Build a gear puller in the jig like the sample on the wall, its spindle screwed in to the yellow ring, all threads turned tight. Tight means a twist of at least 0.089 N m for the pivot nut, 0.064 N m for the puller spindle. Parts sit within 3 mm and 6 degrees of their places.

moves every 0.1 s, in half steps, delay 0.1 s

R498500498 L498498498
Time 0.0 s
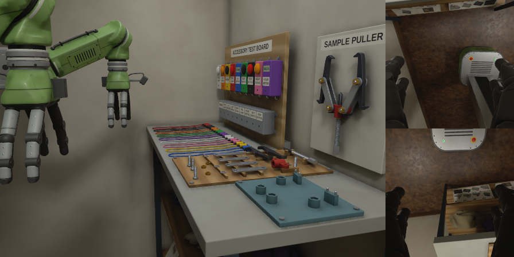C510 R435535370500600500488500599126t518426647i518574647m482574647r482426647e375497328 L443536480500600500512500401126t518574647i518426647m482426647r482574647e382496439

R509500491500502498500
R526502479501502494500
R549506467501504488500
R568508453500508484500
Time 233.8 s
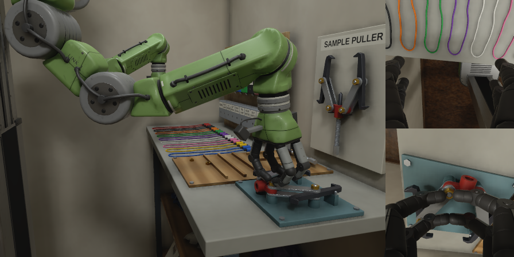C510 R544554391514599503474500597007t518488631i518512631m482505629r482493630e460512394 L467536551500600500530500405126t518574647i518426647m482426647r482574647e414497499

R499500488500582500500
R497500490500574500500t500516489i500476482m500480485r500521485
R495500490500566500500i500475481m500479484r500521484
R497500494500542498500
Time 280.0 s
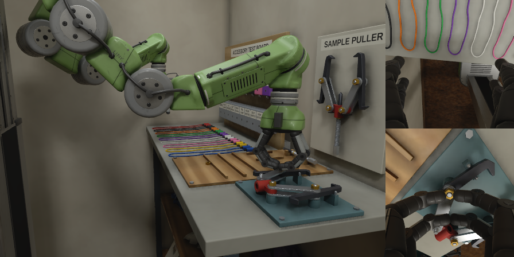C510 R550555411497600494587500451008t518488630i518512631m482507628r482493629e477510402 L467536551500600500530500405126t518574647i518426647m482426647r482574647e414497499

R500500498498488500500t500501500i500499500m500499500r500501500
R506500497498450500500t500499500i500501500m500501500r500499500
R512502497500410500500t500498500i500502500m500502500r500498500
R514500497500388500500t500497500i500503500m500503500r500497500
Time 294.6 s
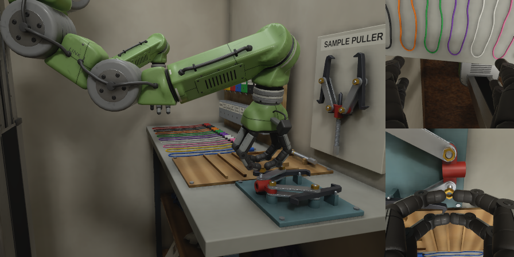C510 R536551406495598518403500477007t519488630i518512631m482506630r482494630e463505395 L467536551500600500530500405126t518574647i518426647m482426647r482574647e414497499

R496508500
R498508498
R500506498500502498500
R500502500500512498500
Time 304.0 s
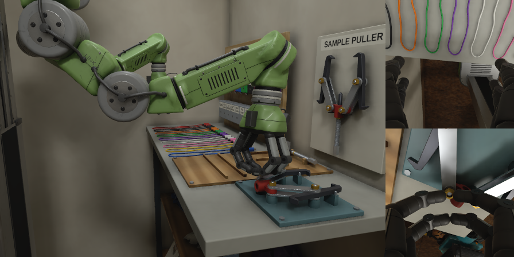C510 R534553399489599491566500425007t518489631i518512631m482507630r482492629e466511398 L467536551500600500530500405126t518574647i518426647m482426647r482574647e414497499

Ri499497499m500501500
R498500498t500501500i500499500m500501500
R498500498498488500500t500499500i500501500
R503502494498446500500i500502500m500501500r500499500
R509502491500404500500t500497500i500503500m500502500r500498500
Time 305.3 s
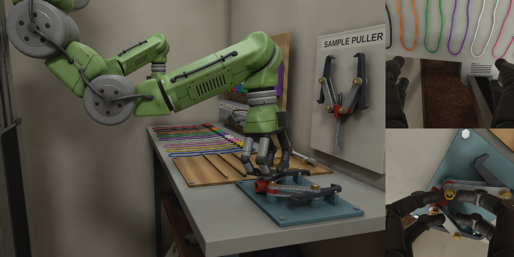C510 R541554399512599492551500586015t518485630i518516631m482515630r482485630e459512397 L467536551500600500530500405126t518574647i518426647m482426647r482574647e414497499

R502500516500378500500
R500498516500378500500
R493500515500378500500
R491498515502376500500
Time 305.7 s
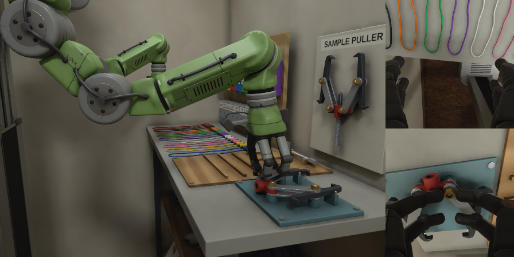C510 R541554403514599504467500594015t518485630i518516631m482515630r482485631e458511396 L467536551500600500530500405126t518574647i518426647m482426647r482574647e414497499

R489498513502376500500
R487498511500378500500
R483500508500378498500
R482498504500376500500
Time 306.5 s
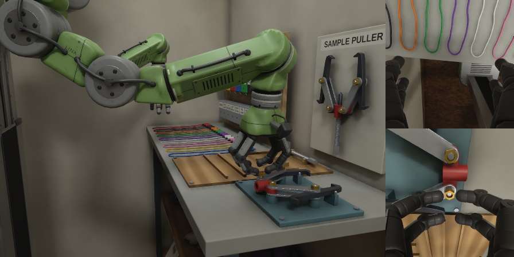C510 R535554405493599513413500451014t518485630i518516631m482515630r482485631e463502396 L467536551500600500530500405126t518574647i518426647m482426647r482574647e414497499

R487498487500378500500
R489498487500386500500
R493498491500424500500
hold
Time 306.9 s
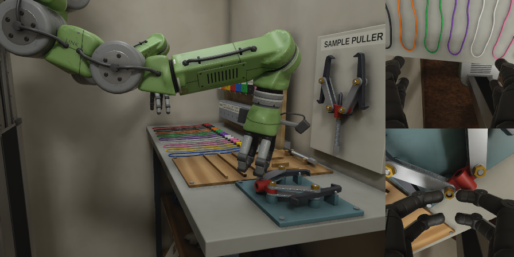C510 R533553403485599505470500405014t518485630i518516631m482515630r482485631e465497397 L467536551500600500530500405126t518574647i518426647m482426647r482574647e414497499

hold
hold
Rt500505500i500495500m500496500r500505500
R498500500500506500500
R498500500500512500500t500499500i500499500m500499500r500501500
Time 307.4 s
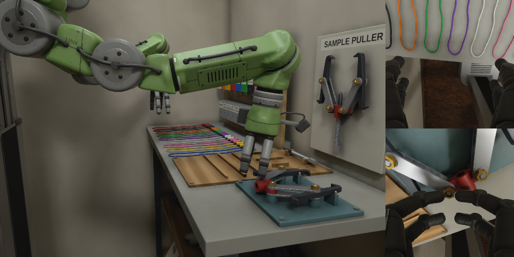C510 R533553403485599504470500404008t518488631i518513631m482512630r482488631e465497397 L467536551500600500530500405126t518574647i518426647m482426647r482574647e414497499

R500500502500524500500t500502498i500496497m500496498r500504497
R503500506500560500500
R507498509500594498500i500495498m500496498r500504498
R509500509500612498500t500503499m500497499r500503499
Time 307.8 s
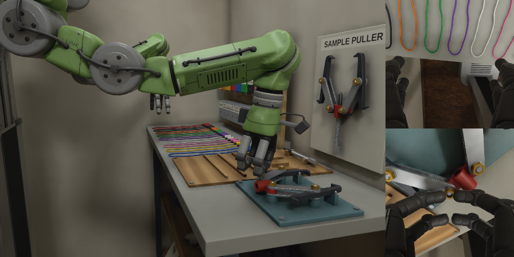C510 R534554404488599509436500423008t518488630i518512630m482509628r482492628e464500396 L467536551500600500530500405126t518574647i518426647m482426647r482574647e414497499

R511500509500616500500t500504498i500493497m500497498r500503499
R513500505500618500500t500505498i500492497m500496499r500503499
R514500503500616500500t500506498i500491496m500496499r500504499
R514500499500616500500t500507497i500490495m500495498r500505498
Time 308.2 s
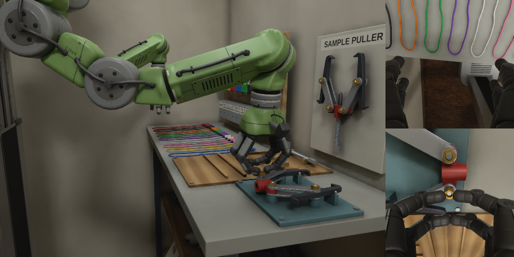C510 R537553406500599515400500495008t518488630i518512631m482506628r482493628e461506396 L467536551500600500530500405126t518574647i518426647m482426647r482574647e414497499

R514500497500618500500t500508496i500489494m500495497r500506497
R513502493500618500500t500506497i500490495m500496498r500504498
R511502489502616500500t500505497i500492496m500498499r500502499
R509500487502616500500t500504498i500494497m500499500r500500501
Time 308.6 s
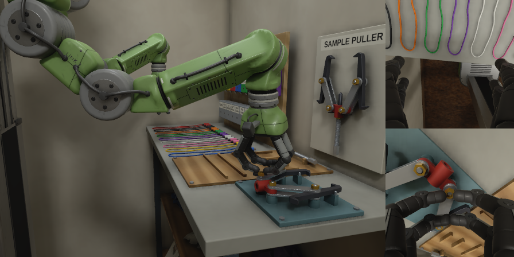C510 R540553404511599510429500570007t518489630i518512631m482506628r482494628e459511396 L467536551500600500530500405126t518574647i518426647m482426647r482574647e414497499

R507502485500618500500t500503499i500495498m500501501r500499501
R502502484500618500500i500496498m500501501r500499501
R500502484500618500500t500502499m500502500r500499500
R496502484500616500500i500497498m500502500r500499500
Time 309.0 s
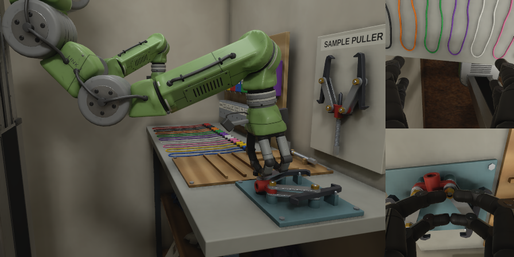C510 R541553401515599499504500600007t518489631i518512631m482508629r482492629e458513397 L467536551500600500530500405126t518574647i518426647m482426647r482574647e415497499

R492502485500616500500i500497499r500499501
R490502485500616500500i500496498m500499500r500501500
R489500487500618500500t500503499i500494498m500497499r500502499
R485500489500618500500i500494497
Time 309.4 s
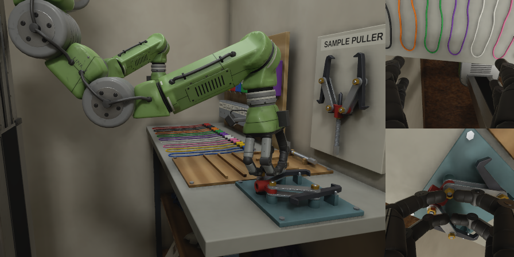C510 R540553398510599489576500565007t518489630i518512631m482508629r482493629e460514398 L467536551500600500530500405126t518574647i518426647m482426647r482574647e415497499

R483500492500618500500
R483502496500616502500m500499500
R484502500500616502500i500495498
R482500502500618500500m500501500r500499500
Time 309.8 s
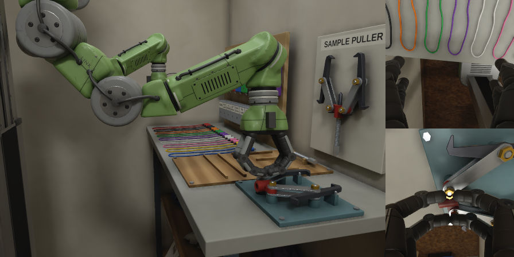C510 R536554397498599486599500487007t518488631i518512631m482507629r482493629e464513398 L467536551500600500530500405126t518574647i518426647m482426647r482574647e414497499

R482500504498618500500i500496498
R485502508500616500500m500501500
R489502509500608500500t500502499
R491502507500570502500t500503499
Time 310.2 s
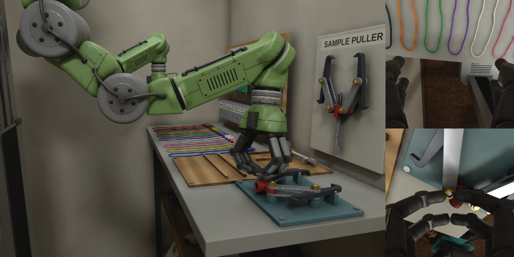C510 R533554399488599491559500419007t518488630i518512631m482508629r482492629e466511398 L467536551500600500530500405126t518574647i518426647m482426647r482574647e414497499

R496500502500528502500i500495498m500499500r500501500
Rr500502499
hold
Ri500496498r500501500
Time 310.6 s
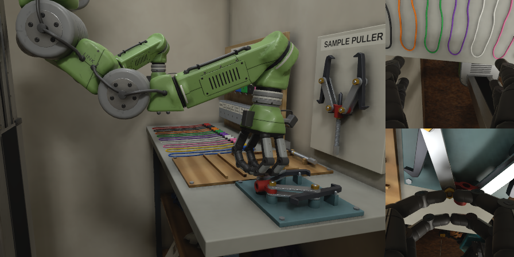C510 R533554399487599493548500412007t518489631i518512631m482508629r482493629e467510398 L467536551500600500530500405126t518574647i518426647m482426647r482574647e414497499

R498502498500496500500t500501499i500499499r500499500
R498502496500486500500t500499500i500501500m500501500
R503500494500446500500t500498500m500502500r500498500
R509500489500402500500t500497500i500503500m500503500r500497500
R511500489500378500500t500497500i500503500m500503500r500497500
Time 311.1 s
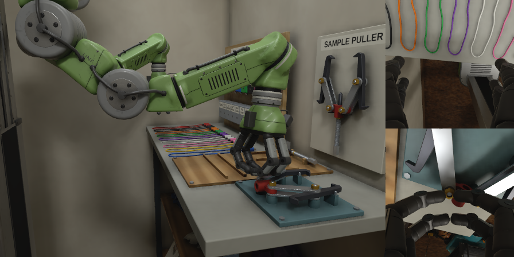C510 R534554398490599489575500434011t518487630i518513631m482509629r482491629e466510398 L467536551500600500530500405126t518574647i518426647m482426647r482574647e414497499

R513498491500374500500m500505500r500495500
R516498496500374498500m500504501r500496501
R514500501502374500500m500503501r500497501
R515498505502374500500m500502501r500498501
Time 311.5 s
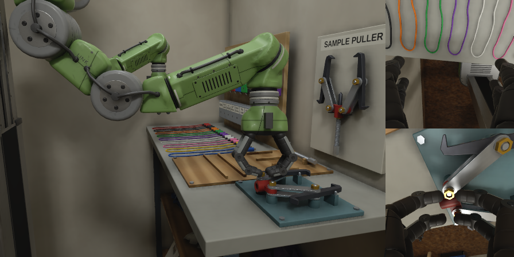C510 R538554397502599485598500518015t518485630i518516631m482514630r482486629e462511398 L467536551500600500530500405126t518574647i518426647m482426647r482574647e414497499

R515498505500374500500
R511498509500376498500r500499501
R509500513500376498500
R506498516500374500500
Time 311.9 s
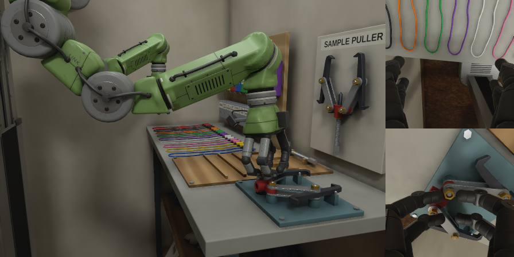C510 R541554399513599493548500588015t518485630i518516631m482515630r482485630e458511397 L467536551500600500530500405126t518574647i518426647m482426647r482574647e414497499

R502498516500374500500
R498498516500374500500
R495500515500374500500
R491500513500374500500
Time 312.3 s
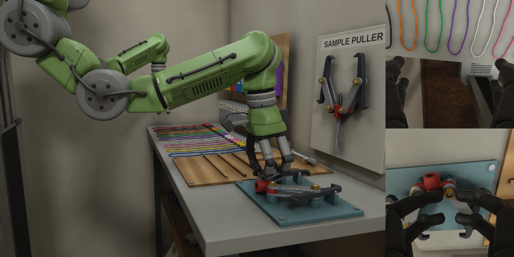C510 R541554403514599505461500592015t518485630i518516631m482515630r482485631e458509396 L467536551500600500530500405126t518574647i518426647m482426647r482574647e414497499

R487500513502374500500
R485498510502374500500
R483498508500374500500
R482498504500374500500
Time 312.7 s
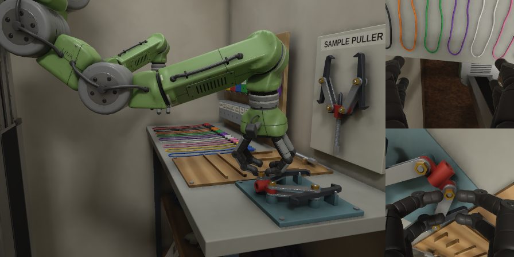C510 R538554406504599514404500527015t518485630i518516631m482515630r482485631e460506396 L467536551500600500530500405126t518574647i518426647m482426647r482574647e414497499

R480498500500374500500
R481498494500374500500
R483500492502374500500
R485498489502374500500
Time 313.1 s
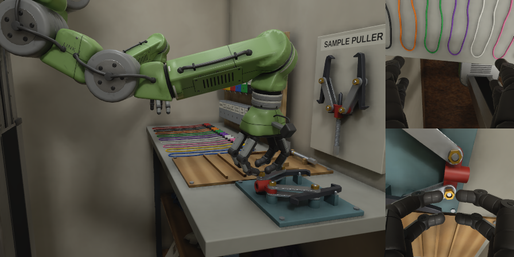C510 R534554405491599512419500442015t518485630i518516631m482515630r482485631e463500396 L467536551500600500530500405126t518574647i518426647m482426647r482574647e414497499

R487498487500374498500
R490498485500374498500
R494500482500374500500
R498498482500374500500
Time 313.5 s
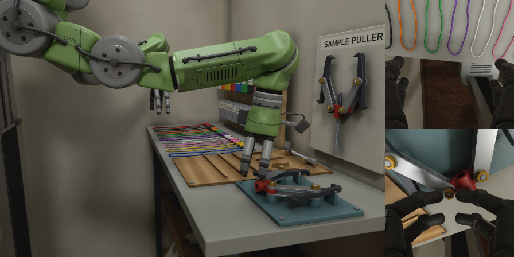C510 R533554402485599501494500400015t518485630i518516631m482515630r482485631e465494397 L467536551500600500530500405126t518574647i518426647m482426647r482574647e414497499

R500498484500382500500
R501498490500424500500
R499500494500470500500
hold
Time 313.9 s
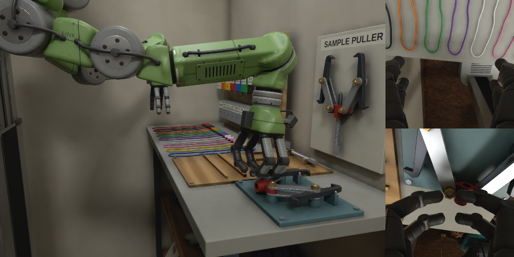C510 R533554399487599493549500413015t518485630i518516631m482515630r482485631e464491398 L467536551500600500530500405126t518574647i518426647m482426647r482574647e414497499

hold
R498498500500502500500t500503500i500497500m500498500r500503500
R498498500500506500500t500505500i500495500m500496500r500505500
R498498502500512500500t500502500i500498500m500498500r500502500
R498498502500526500500t500503498i500495497m500495497r500505497
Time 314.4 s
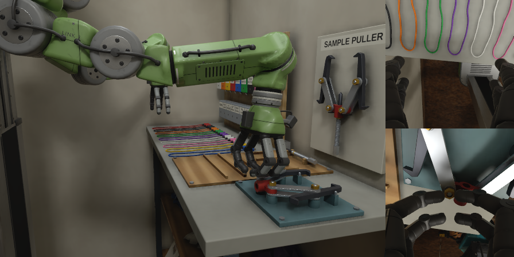C510 R533554399486599493546500411009t518488630i518513631m482512630r482488631e464491398 L467536551500600500530500405126t518574647i518426647m482426647r482574647e414497499

R497500506500562500500m500496498
R495500513500600500500i500495498m500496499r500504498
R498500516500620500500t500504499i500494498m500497499r500503499
R502500516500622500500i500493497m500497499r500503499
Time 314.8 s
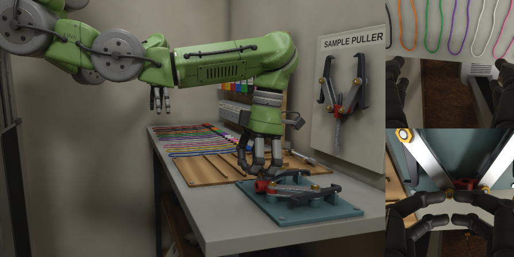C510 R533554402485599500497500400008t518488630i518512630m482508628r482492628e465494397 L467536551500600500530500405126t518574647i518426647m482426647r482574647e414497499

R505500514500624500500t500506498i500492496m500496498r500504499
R507500511500624500500t500506497i500490495m500495498r500505498
R511502509500624500500t500507497i500489495m500495498r500505498
R513502507500624500500m500495498r500505498
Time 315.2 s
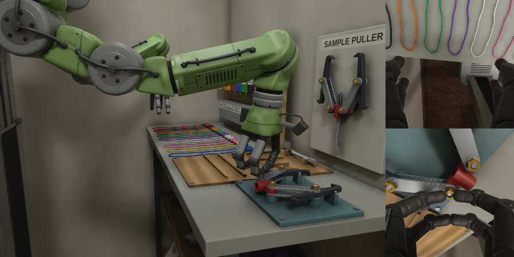C510 R534554405491599512421500438007t518489630i518512631m482507628r482494628e463501396 L467536551500600500530500405126t518574647i518426647m482426647r482574647e414497499

R513502505500624500500t500506497i500491496m500497499r500503499
R514502501500624500500t500504498i500493497m500498500r500501500
R514502497500624500500i500494497m500499500r500500501
R514502495500624500500t500503499i500495498m500501500r500499500
